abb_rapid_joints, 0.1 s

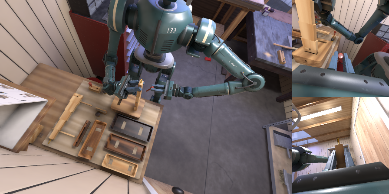R joints 12 9 -22 106 -42 55 -87, 391 8 324, 1 77 64, 100 -1 0, 23. L joints 83 66 -134 131 -148 -22 14, 263 68 129, 8 -97 -21, -100 -8 0, 16. Torso joints 467. Base. Camera 682 63 828, -44 -2 -90, -30 95 12
T_ROB_R: MoveAbsJ [12.5,9.3,-22.3,106.3,-42.4,54.8,-87.2], vmax, fine, tool0;
T_ROB_R: g_MoveTo 23.5;
T_ROB_L: MoveAbsJ [82.7,65.7,-134.4,130.8,-147.8,-22.0,14.2], vmax, fine, tool0;
T_ROB_L: g_MoveTo 16.4;
Set_torso [467.4];
Set_base [0.0,0.0,0.0];

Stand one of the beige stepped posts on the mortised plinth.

T_ROB_R: MoveAbsJ [12.0,9.2,-22.2,105.6,-42.2,55.6,-88.0], vmax, fine, tool0;
T_ROB_R: g_MoveTo 0.4;
T_ROB_L: g_MoveTo 0.0;
Set_base [0.1,-0.2,0.0];
